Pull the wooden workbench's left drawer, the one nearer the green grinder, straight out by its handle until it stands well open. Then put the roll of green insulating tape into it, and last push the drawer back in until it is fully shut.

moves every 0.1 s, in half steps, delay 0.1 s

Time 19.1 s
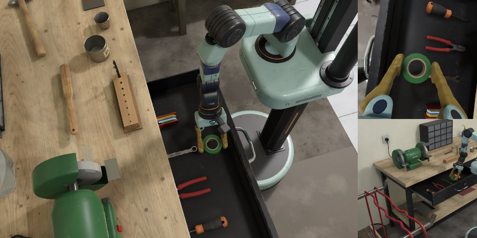C564 R515752345509586450402498480060e519649380

R506588482491490496500
R502582494
R500564500
R499544502500500500518
R497524500
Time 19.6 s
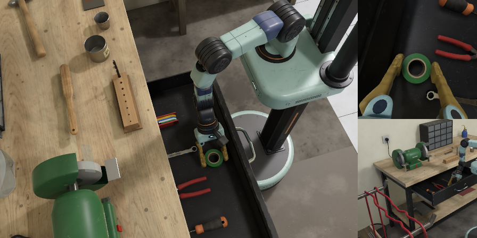C564 R516772342515583446404500473060e513671377

R499510502
hold
hold
R500500500
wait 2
R500476500
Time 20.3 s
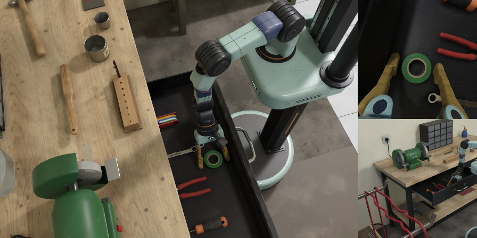C564 R516774342515583446404500473078e513675377

R500448497500500500495
R504422485
R508410473502500501490
R509416464510500510500
R511428463518500519493
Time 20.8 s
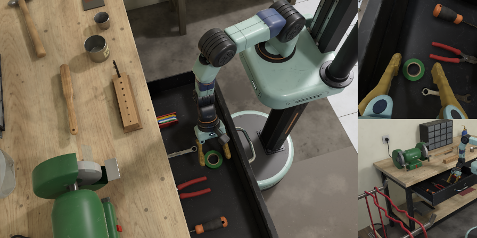C564 R517760339514583447404500473068e516660376

R513432462522502527500
R519430462523504530486
R538432463520504530500
R559440469520504527484
R563462483519504522500
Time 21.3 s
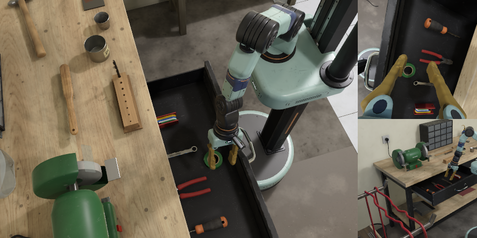C564 R520743331496592462405485474047e537640369

R555482494515502516500
R548494499512502514500
R547496501512502511486
R562500504515504514500
R583506510520506520489
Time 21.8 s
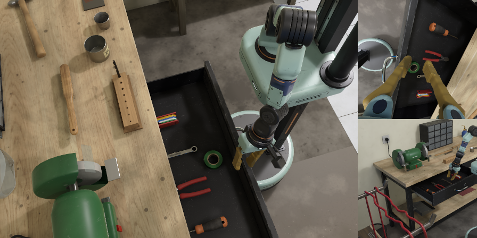C564 R535735327477595477408471473020e554636367

R592516514524508525500
R588526519522510527491
R572542524519512524500
R555560529514514518500
R533580533508510509500
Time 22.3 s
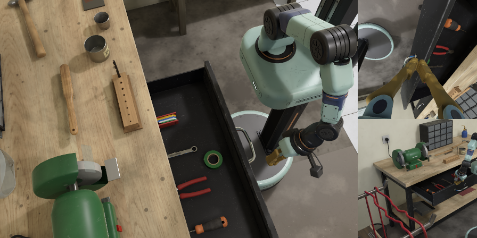C564 R555739330457590495413457474000e574646361

R513596535
R497602540501502498500
R488596546
R476572555
R463542565
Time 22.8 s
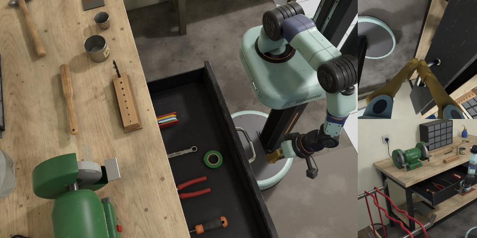C564 R560764341450587503415452477000e582665355

R455516553
R450504527
R437500500498500503500
R423500482497498508500
R401500475496498512500
